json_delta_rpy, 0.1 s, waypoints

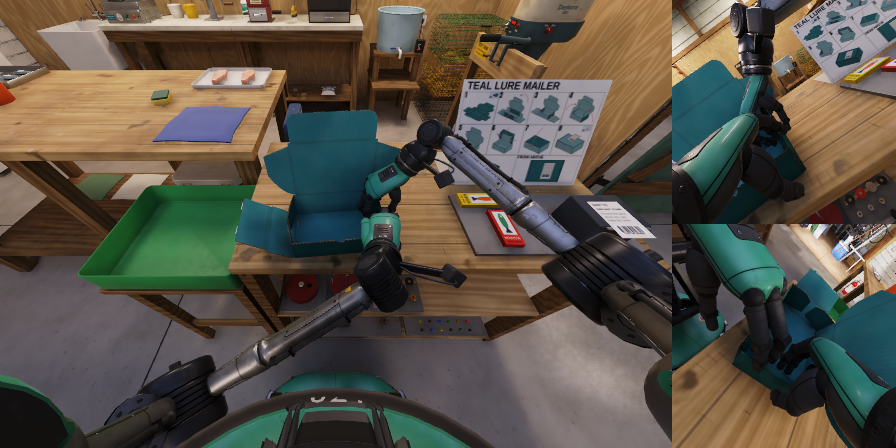R 508 -114 61, 1 -9 -100, -13 99 -9, 30, tips 15 24 124, 24 69 125, 6 69 125, -10 40 66, -21 39 59. L 416 -119 73, 38 -17 -91, -91 10 -40, 78, tips 15 0 124, 24 -93 125, 6 -92 126, -10 -40 66, -22 -39 59. Base. Head 0 46. Camera 115 0 495, 64 0 -77, 0 -100 0

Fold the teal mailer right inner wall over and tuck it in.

{"right": {"position": {"x": 2.7, "y": 1.9, "z": 34.3}, "rotation": {"roll": 4.5, "pitch": 0.9, "yaw": 0.0}, "grip": 0.35, "thumb": {"thumb_x": 0.0, "thumb_y": -3.2, "thumb_z": 0.0}, "index": {"index_x": 0.0, "index_y": 3.1, "index_z": 0.0}, "middle": {"middle_x": 0.0, "middle_y": 3.1, "middle_z": 0.0}, "ring": {"ring_x": 0.0, "ring_y": 0.1, "ring_z": 0.1}, "little": {"little_x": -0.1, "little_y": 0.2, "little_z": 0.8}}, "left": {"position": {"x": -6.9, "y": 5.2, "z": 21.5}, "rotation": {"roll": 0.1, "pitch": 1.7, "yaw": -0.1}, "grip": 0.73, "thumb": {"thumb_x": 0.0, "thumb_y": -3.5, "thumb_z": 0.0}, "index": {"index_x": 0.0, "index_y": 3.0, "index_z": 0.0}, "middle": {"middle_x": 0.0, "middle_y": 9.1, "middle_z": -0.6}, "ring": {"ring_x": -0.1, "ring_y": 0.5, "ring_z": -0.3}, "little": {"little_x": 0.2, "little_y": 0.0, "little_z": 0.1}}, "base": {"forward": -0.5, "left": 0.2, "turn_left": 0.0}, "head": {"pan": 0.0, "tilt": -0.3}}
